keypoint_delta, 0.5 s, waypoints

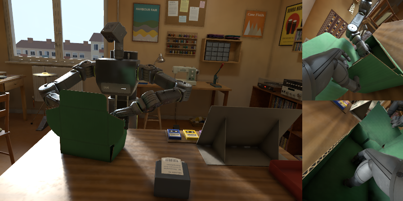R -277 479 919, 1 100 0, 96 -1 -29, 56, tips 11 5 104, 17 73 105, 3 74 105, -11 77 102, -23 78 91. L -141 359 872, -34 93 -14, 94 34 2, 31, tips 12 -9 91, 13 -69 91, 5 -37 63, -8 -35 55, -17 -33 50. Base. Camera 494, 1 25 97, 100 -6 0

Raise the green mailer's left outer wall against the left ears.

R500506500495499503504499501t501500500i500502500m500501500r500500500l500499500 L441520515527499490540517491t502497499i500500500m500501500r500501500l500500500 B500500500
